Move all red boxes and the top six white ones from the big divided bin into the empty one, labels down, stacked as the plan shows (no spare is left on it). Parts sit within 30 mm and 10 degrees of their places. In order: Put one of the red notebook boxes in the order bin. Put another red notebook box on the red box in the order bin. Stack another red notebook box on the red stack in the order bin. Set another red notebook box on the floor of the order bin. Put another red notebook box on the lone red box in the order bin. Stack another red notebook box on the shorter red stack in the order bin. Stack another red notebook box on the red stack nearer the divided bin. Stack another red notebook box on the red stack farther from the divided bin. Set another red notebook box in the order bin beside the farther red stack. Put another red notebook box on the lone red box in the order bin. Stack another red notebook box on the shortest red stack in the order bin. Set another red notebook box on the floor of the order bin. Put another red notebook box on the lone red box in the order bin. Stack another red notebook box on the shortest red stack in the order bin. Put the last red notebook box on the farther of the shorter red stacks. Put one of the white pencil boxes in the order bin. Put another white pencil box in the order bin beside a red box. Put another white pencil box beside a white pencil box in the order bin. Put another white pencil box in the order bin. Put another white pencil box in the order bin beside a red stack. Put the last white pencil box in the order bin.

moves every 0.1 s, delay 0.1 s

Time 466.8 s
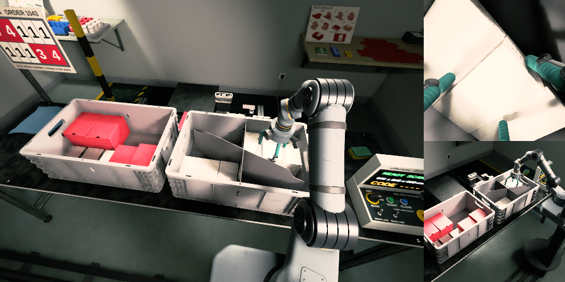C549 R574685395502599511481511402122e569571344 E510549

R502496508494500501500
R502496508494500501500
R501497508495499501500
R501497508495499501500
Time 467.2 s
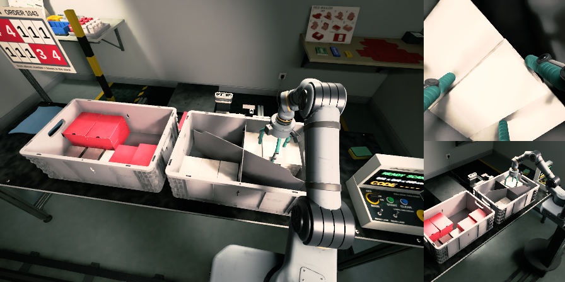C549 R573684395499600499481499402122e569576348 E510549

R502497508495499501500
R502497508495499501500
R502497508495500501500
R502498508495500500500
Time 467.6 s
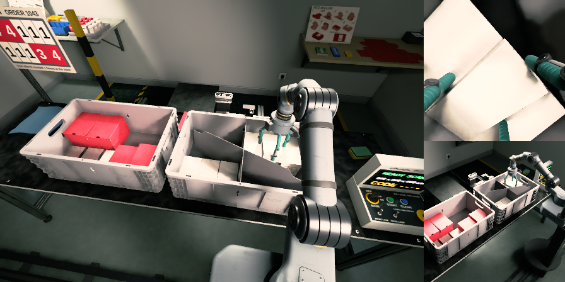C549 R573683396497599488482488402122e569582352 E510549

hold
R501499508501499500500
hold
hold
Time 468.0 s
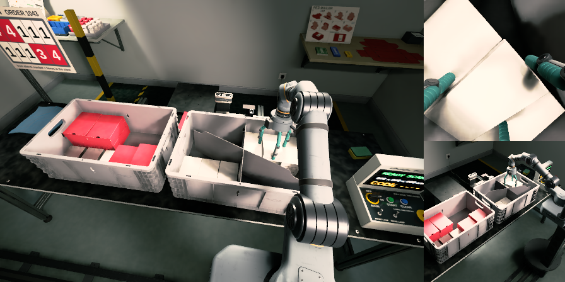C549 R573682396496599484482483403122e569587355 E510549

R501500506501500499474
R501500505
R501499504
R501499505
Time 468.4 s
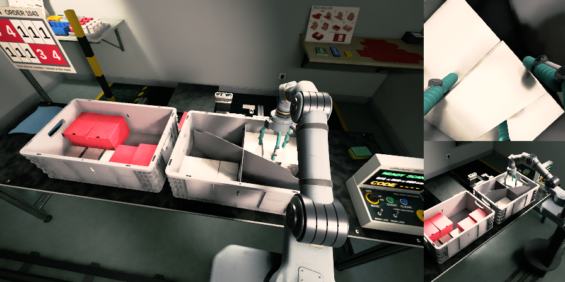C549 R573683395496598483481482403112e569587355 E510549

R501499505
R501498502503500500500
R500493498507500499500
R499486493511500498500
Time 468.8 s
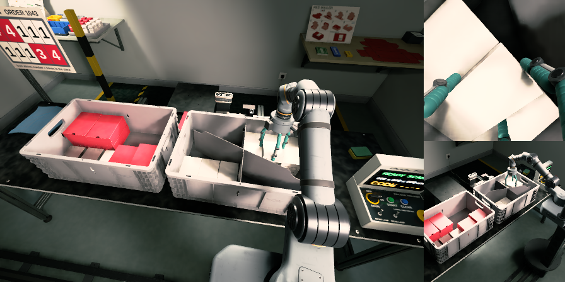C549 R573682393496599485482485403107e569584353 E510549

R498483492513500498500
R499485493511500499500
R502489497509500499500
R506492498507500499500
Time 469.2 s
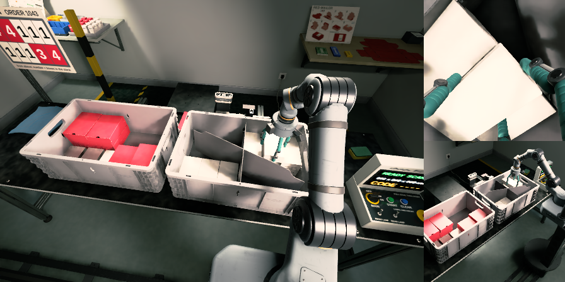C549 R573677391500600503482503402106e569569343 E510549

R515495495505500499500
R524498492
R528501491501500500500
R526503493
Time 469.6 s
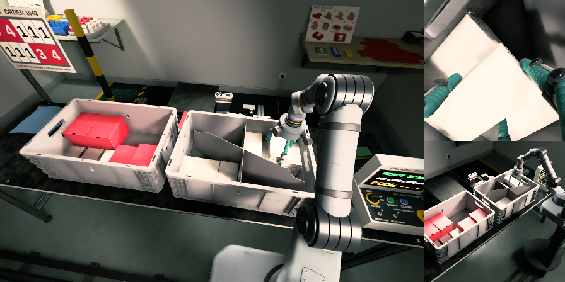C549 R580676388501600509482509402106e572565338 E510549

R517505495
R507506498
R501504500
hold
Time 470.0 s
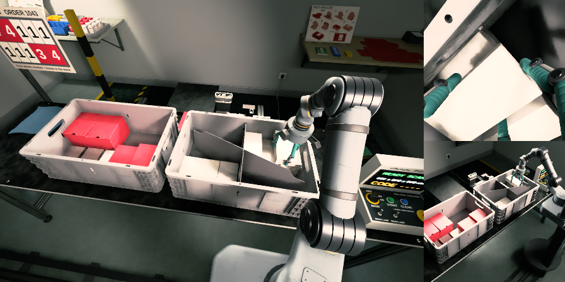C549 R586679386501600509482509402106e577565337 E510549

hold
R500500500501500500514
hold
hold
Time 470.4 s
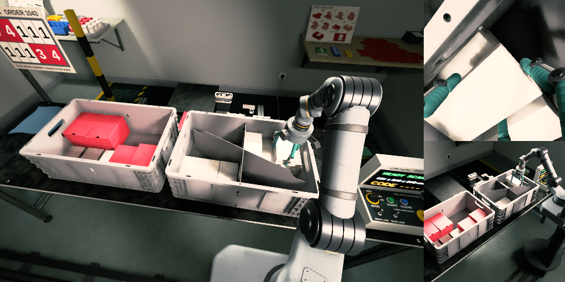C549 R586679387501600509482509402109e577566337 E510549

R500500500
hold
hold
R500498499
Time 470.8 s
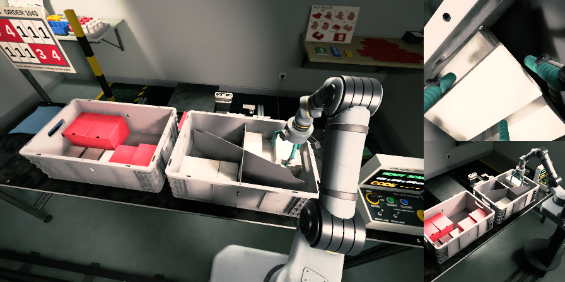C549 R586679387501600510482510402120e577566337 E510549

R500485497501498499500
R499474496502494498500
R500478501504486495500
R502490509507478492500
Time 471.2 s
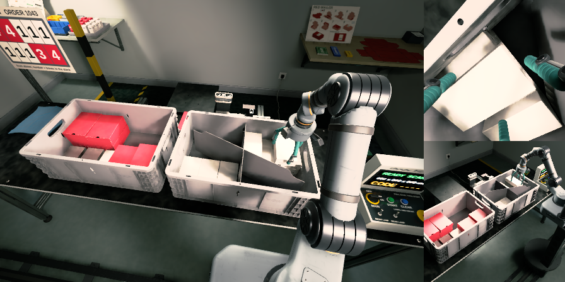C549 R586671386503599512489513401120e576562333 E510549

R502496514508474490500
R502496514508474490500
R503495513508474490500
R503496512508474490500
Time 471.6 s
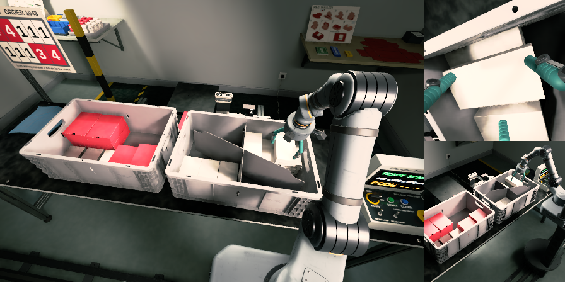C549 R587669391510596526529523407120e574559330 E510549

R502496513508475490500
R502495513509475490500
R501496512508477491500
R502497510506481493500
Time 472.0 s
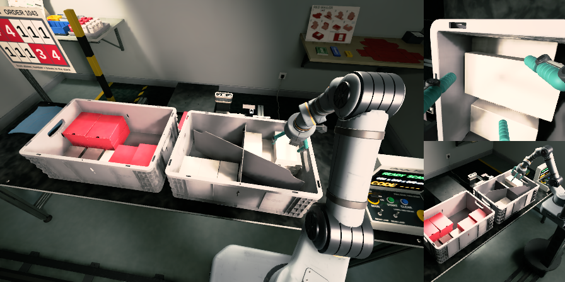C549 R589667397511590542565526428120e575557327 E510549

R503502509504489496500
R501506505502495498500e494501511
R499506502e490499511
R497503501500499500500e493499506
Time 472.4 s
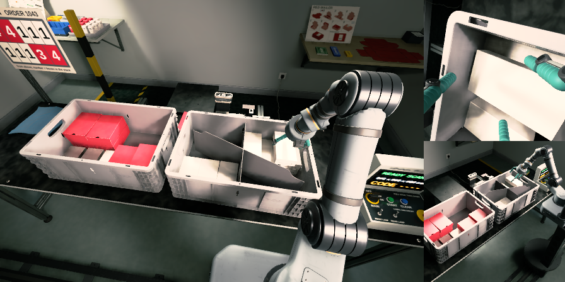C549 R589669400509587548577525441120e575558329 E510549

R501501501e497500503
R501502501500500500500e498502503
R499507503
R499513504
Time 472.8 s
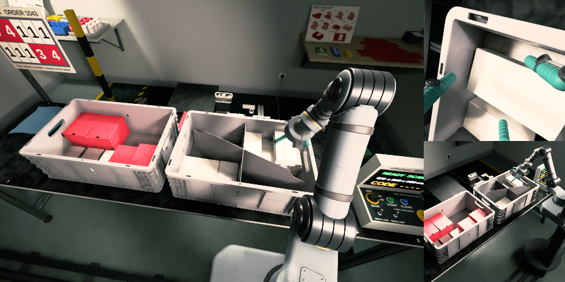C549 R589670400509587548577525441120e574558331 E510549

R500515505
R501514505
R501508503
R501502501501500500500
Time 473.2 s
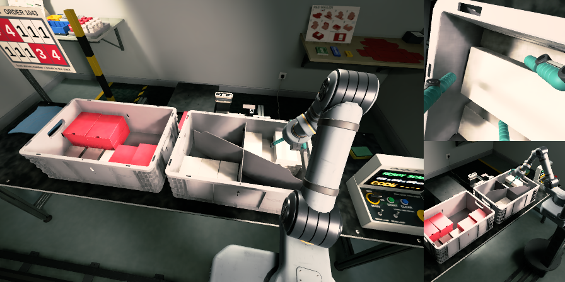C549 R589676402509587548577525441120e573562336 E510549

hold
R500499500500500500500
hold
hold
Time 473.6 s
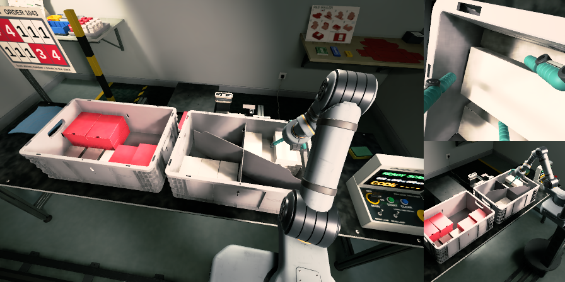C549 R589676402509587549577525442120e572562337 E510549

R500500500500500500468
hold
hold
hold
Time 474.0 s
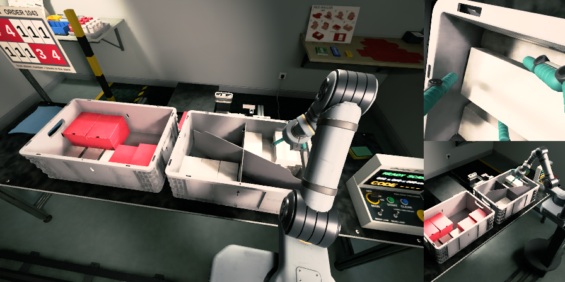C549 R589676402509587549577525441113e572562337 E510549

hold
hold
hold
hold
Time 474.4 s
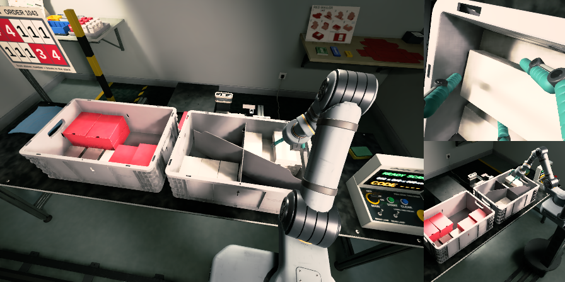C549 R589676402509587548577525441105e572562337 E510549

R501500501
R502494501
R503488501500500499500
R502486500
